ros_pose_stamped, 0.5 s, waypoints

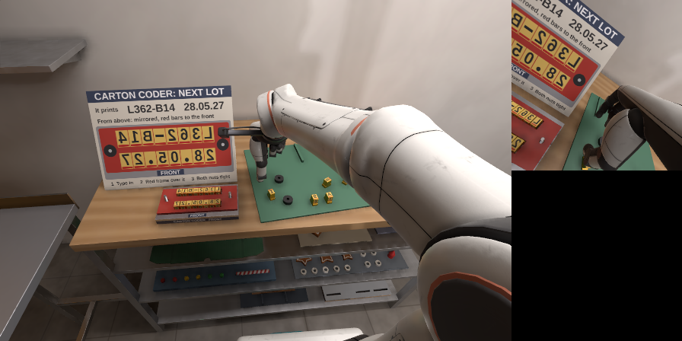R 571 105 92, -1 3 -100, 100 1 -1, 44, tips 21 23 173, 22 115 177, 9 62 105, -14 57 94, -30 56 85. Base. Camera 23 151 593, 73 -5 -68, -7 -100 0
pose: {position: {x: 0.5713, y: 0.1048, z: 0.0925}, orientation: {x: -0.703, y: -0.711, z: -0.006, w: 0.013}}
gripper: {position: 0.0444}
thumb: {thumb_x: 0.0215, thumb_y: 0.0227, thumb_z: 0.1727}
index: {index_x: 0.0215, index_y: 0.1150, index_z: 0.1773}
middle: {middle_x: 0.0087, middle_y: 0.0617, middle_z: 0.1053}
ring: {ring_x: -0.0137, ring_y: 0.0569, ring_z: 0.0938}
little: {little_x: -0.0301, little_y: 0.0557, little_z: 0.0853}
base: {forward: 0.0000, left: 0.0000, turn_left: 0.000}

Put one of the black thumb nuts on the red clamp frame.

pose: {position: {x: 0.5873, y: 0.0301, z: 0.0486}, orientation: {x: -0.702, y: -0.712, z: 0.008, w: 0.005}}
gripper: {position: 0.0247}
thumb: {thumb_x: 0.0236, thumb_y: 0.0349, thumb_z: 0.1542}
index: {index_x: 0.0236, index_y: 0.0989, index_z: 0.1562}
middle: {middle_x: 0.0087, middle_y: 0.0617, middle_z: 0.1052}
ring: {ring_x: -0.0138, ring_y: 0.0569, ring_z: 0.0938}
little: {little_x: -0.0300, little_y: 0.0557, little_z: 0.0853}
base: {forward: -0.0001, left: 0.0000, turn_left: 0.000}
